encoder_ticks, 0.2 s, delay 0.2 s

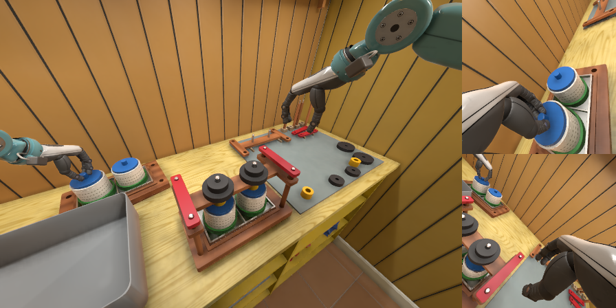R joints 142 55 -107 100 105 -68 17, 539 -242 305, 0 0 -100, 88 47 0, 55, tips 15 12 125, 21 81 126, 4 82 126. L joints 123 65 -116 87 90 -46 15, 614 406 135, 3 -1 -100, -99 15 -3, 11, tips 15 -33 124, 21 -59 125, 4 -57 125. Torso joints 228. Base. Head -8 36. Camera 188 -12 478, 80 -11 -59, -14 -99 0
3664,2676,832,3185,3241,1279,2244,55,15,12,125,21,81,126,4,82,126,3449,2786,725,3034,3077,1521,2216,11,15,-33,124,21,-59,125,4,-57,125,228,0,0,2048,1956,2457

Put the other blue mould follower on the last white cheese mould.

3601,2744,830,3221,3229,1324,2150,55,15,12,125,21,82,126,4,82,126,3448,2785,725,3033,3078,1521,2214,14,15,-30,124,21,-60,125,4,-59,125,228,0,0,2048,1956,2457
